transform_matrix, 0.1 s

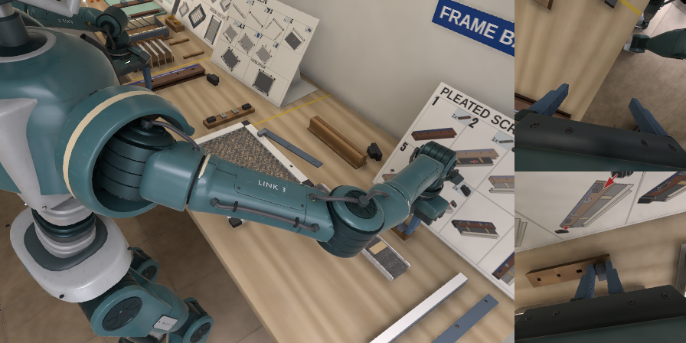R 515 -502 878, 0 0 -100, -25 -97 1, 20. L 329 300 981, 0 1 -100, -100 0 0, 110. Base. Camera -115 -597 1577, 53 48 -70, 67 -74 1
right matrix: 0.967 -0.253 -0.004 0.515 -0.253 -0.967 -0.005 -0.502 -0.003 0.006 -1.000 0.878; gripper: 0.020
left matrix: 0.003 -1.000 -0.005 0.329 -1.000 -0.003 0.006 0.300 -0.006 0.005 -1.000 0.981; gripper: 0.110
base: 0.000 0.000 0.000

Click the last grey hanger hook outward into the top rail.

right matrix: 0.967 -0.253 -0.004 0.515 -0.253 -0.967 -0.006 -0.503 -0.002 0.006 -1.000 0.879; gripper: 0.000
left matrix: 0.003 -1.000 -0.005 0.328 -1.000 -0.003 0.005 0.300 -0.005 0.005 -1.000 0.981
